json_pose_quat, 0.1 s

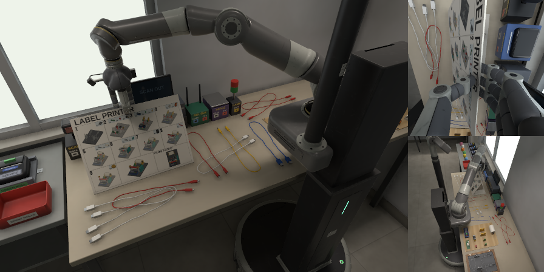R 416 645 263, 0 0 -100, 100 0 0, 0, tips 0 -12 175, 30 10 178, 0 10 178, -30 10 178. Base. Camera -501 703 816, 72 -30 -63, -40 -91 -2
{"arm": {"position": [0.416, 0.645, 0.263], "rotation": [0.001, 0.707, 0.708, 0.000], "gripper": 0.000, "thumb": [0.000, -0.012, 0.175], "index": [0.030, 0.010, 0.178], "middle": [0.000, 0.010, 0.178], "ring": [-0.030, 0.010, 0.178]}, "base": [0.000, 0.000, 0.000]}

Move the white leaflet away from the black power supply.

{"arm": {"position": [0.388, 0.645, 0.281], "rotation": [0.002, 0.707, 0.708, 0.001], "gripper": 0.001, "thumb": [0.000, 0.009, 0.164], "index": [0.030, -0.002, 0.172], "middle": [0.000, -0.002, 0.172], "ring": [-0.030, -0.002, 0.172]}}
